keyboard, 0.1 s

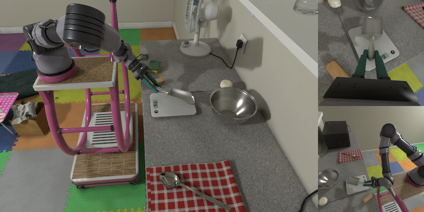R -9 685 813, 68 66 -32, -43 0 -91, 22. Camera 762, 0 70 71, 100 0 0

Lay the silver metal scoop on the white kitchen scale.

> x21
